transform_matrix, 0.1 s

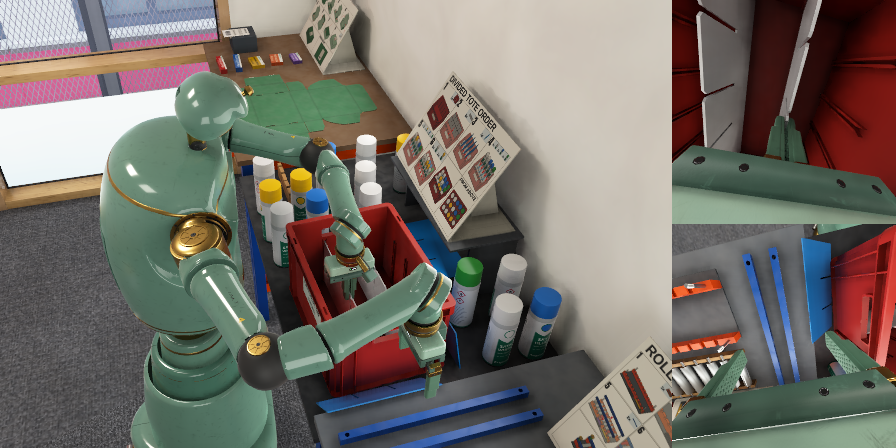R 467 -486 300, 2 -1 -100, -13 99 -1, 110. L 408 -136 152, 0 0 -100, -99 -14 0, 2. Base. Camera 175 -1177 1264, 15 75 -64, 98 -18 1
right matrix: -0.991 -0.134 0.022 0.467 -0.134 0.991 -0.005 -0.486 -0.022 -0.008 -1.000 0.300; gripper: 0.110
left matrix: 0.138 -0.990 0.000 0.408 -0.990 -0.138 0.003 -0.136 -0.003 0.000 -1.000 0.152; gripper: 0.002
base: 0.000 0.000 0.000

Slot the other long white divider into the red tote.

right matrix: -0.991 -0.134 0.022 0.467 -0.134 0.991 -0.006 -0.486 -0.021 -0.009 -1.000 0.300
left matrix: 0.136 -0.991 0.001 0.408 -0.991 -0.136 -0.006 -0.137 0.006 -0.001 -1.000 0.151; gripper: 0.016
